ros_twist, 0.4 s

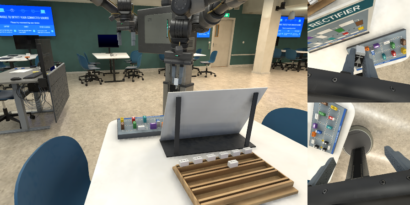R 301 -99 455, 0 0 -100, 0 -100 0, 110. L 411 348 311, 0 -4 -100, 35 -94 4, 16. Base. Camera 1064 794 479, -71 -63 -32, -66 75 0

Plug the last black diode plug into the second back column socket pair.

right_twist: {linear: {x: 0.000, y: 0.000, z: 0.000}, angular: {x: 0.00, y: 0.00, z: 0.00}}
right_gripper: {position: 0.110}
left_twist: {linear: {x: -0.107, y: -0.110, z: -0.177}, angular: {x: 0.04, y: 0.02, z: 0.43}}
left_gripper: {position: 0.000}
cmd_vel: {linear: {x: 0.000, y: 0.000}, angular: {z: 0.000}}
